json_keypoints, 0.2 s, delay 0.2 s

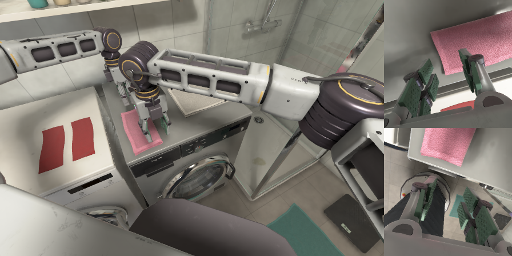R 420 248 991, 0 0 -100, 73 -68 0, 49. L 587 468 945, -7 -8 -99, -68 -73 11, 48. Camera 102 28 1421, 63 20 -75, 30 -95 0
{"right": {"points": [421.0, 248.0, 1111.4, 395.1, 271.5, 991.5, 445.7, 224.5, 991.3]}, "left": {"points": [595.3, 477.4, 1064.5, 563.6, 442.8, 948.9, 610.1, 492.4, 941.5]}}

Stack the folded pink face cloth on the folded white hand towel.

{"right": {"points": [421.9, 248.2, 1111.3, 396.0, 271.7, 991.4, 446.6, 224.7, 991.1]}, "left": {"points": [595.5, 476.4, 1060.0, 562.2, 440.0, 944.7, 612.0, 493.4, 936.8]}}
